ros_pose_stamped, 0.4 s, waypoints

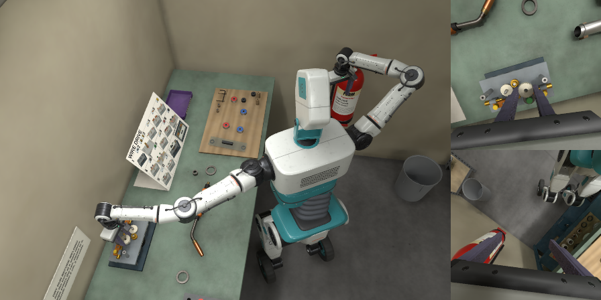R 382 -336 219, 0 0 -100, 0 100 0, 128. L 60 830 133, -1 0 -100, -80 60 0, 39. Base. Camera -674 512 1600, 56 -13 -82, -33 -94 -7
right_pose: {position: {x: 0.3815, y: -0.3358, z: 0.2192}, orientation: {x: 0.000, y: 1.000, z: 0.000, w: 0.000}}
right_gripper: {position: 0.1280}
left_pose: {position: {x: 0.0600, y: 0.8299, z: 0.1328}, orientation: {x: 0.446, y: -0.895, z: -0.001, w: 0.003}}
left_gripper: {position: 0.0394}
base: {forward: 0.0000, left: 0.0000, turn_left: 0.000}

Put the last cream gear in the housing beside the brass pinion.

right_pose: {position: {x: 0.3807, y: -0.3355, z: 0.2190}, orientation: {x: 0.000, y: 1.000, z: 0.000, w: 0.000}}
left_pose: {position: {x: 0.0619, y: 0.8293, z: 0.1308}, orientation: {x: 0.448, y: -0.894, z: -0.001, w: 0.000}}
left_gripper: {position: 0.0298}
